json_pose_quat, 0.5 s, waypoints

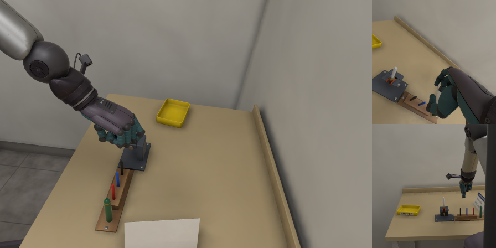R 553 17 155, 7 -1 -100, 96 -26 7, 13, tips 17 27 106, 17 67 108, 6 43 74, -10 40 66, -21 40 59. Camera 566 -447 582, 23 76 -61, 97 -20 12
{"arm": {"position": [0.553, 0.017, 0.155], "rotation": [0.025, 0.794, 0.608, 0.022], "gripper": 0.013, "thumb": [0.017, 0.027, 0.106], "index": [0.017, 0.067, 0.108], "middle": [0.006, 0.043, 0.074], "ring": [-0.010, 0.040, 0.066], "little": [-0.021, 0.040, 0.059]}}

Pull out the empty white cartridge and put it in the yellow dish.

{"arm": {"position": [0.586, 0.124, 0.148], "rotation": [0.025, 0.792, 0.610, 0.017], "middle": [0.006, 0.044, 0.074], "ring": [-0.010, 0.041, 0.066], "little": [-0.021, 0.039, 0.060]}}
